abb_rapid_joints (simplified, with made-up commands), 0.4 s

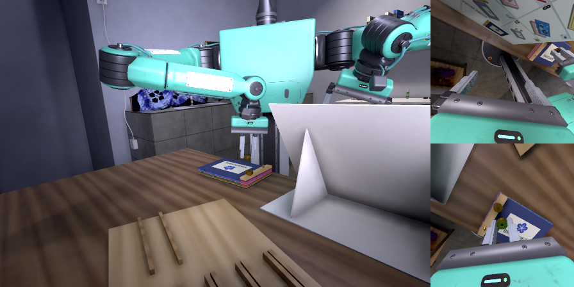R joints 87 19 -108 135 -103 83 107, 297 -51 95, -2 -9 -100, 20 -98 8, 23. L joints 99 63 -103 132 117 -81 49, 343 218 206, -40 -23 -89, -20 -92 33, 110. Torso joints 597. Base. Camera 1034 52 312, -94 -27 -23, -26 96 -7
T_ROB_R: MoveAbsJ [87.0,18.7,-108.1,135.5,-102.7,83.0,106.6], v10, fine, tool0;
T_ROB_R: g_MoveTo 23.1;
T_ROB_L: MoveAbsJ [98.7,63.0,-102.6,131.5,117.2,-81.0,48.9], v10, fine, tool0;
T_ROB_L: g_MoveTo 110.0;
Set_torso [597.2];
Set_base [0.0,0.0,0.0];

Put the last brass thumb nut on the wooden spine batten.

T_ROB_R: MoveAbsJ [82.6,11.0,-106.2,138.0,-108.6,84.2,128.1], v200, fine, tool0;
T_ROB_R: g_MoveTo 0.0;
T_ROB_L: MoveAbsJ [98.6,63.0,-102.6,131.5,117.2,-80.9,49.0], v10, fine, tool0;
